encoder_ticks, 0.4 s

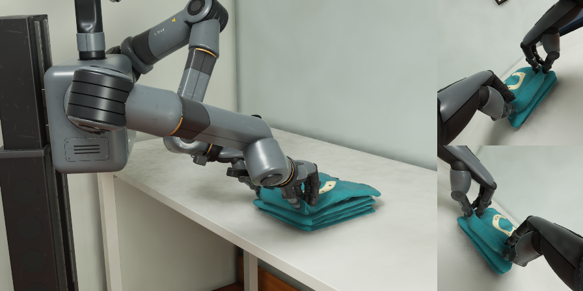R joints 52 101 -65 128 142 -13 -56, 509 -202 68, 26 34 -90, 55 72 43, 1, tips 19 35 124, 24 54 126, 6 53 126, -13 48 121. L joints 126 13 -116 127 55 -87 157, 437 -100 69, 42 5 -91, -90 -13 -42, 0, tips 13 -37 123, 24 -53 126, 6 -55 127, -13 -48 121. Torso joints 531. Base. Camera 282 -1392 507, 4 97 -25, 100 -5 -3
2634,3194,1305,3503,3666,1898,1412,1,19,35,124,24,54,126,6,53,126,-13,48,121,3480,2195,728,3488,2669,1063,3834,0,13,-37,123,24,-53,126,6,-55,127,-13,-48,121,531,0,0,2048

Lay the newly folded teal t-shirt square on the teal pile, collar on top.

2615,3206,1323,3506,3703,1892,1376,0,22,74,103,22,26,112,6,37,118,-13,48,121,3452,2200,745,3488,2659,1034,3822,0,23,-76,102,22,-27,112,6,-37,117,-13,-48,121,532,0,0,2048
